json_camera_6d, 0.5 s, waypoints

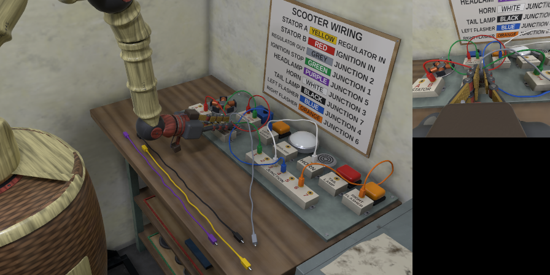R 61 -44 1377, 79 -4 61, 54 50 -67, 11. Base. Camera 806, 0 -83 -56
{"arm": {"position": [0.061, -0.044, 1.377], "rotation": [0.276, -0.864, -0.420, 0.543, 0.501, -0.674], "gripper": 0.011}, "base": [0.000, 0.000, 0.000]}

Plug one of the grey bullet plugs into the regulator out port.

{"arm": {"position": [0.061, -0.042, 1.379], "rotation": [0.276, -0.865, -0.419, 0.543, 0.500, -0.674], "gripper": 0.021}, "base": [0.000, 0.000, 0.000]}
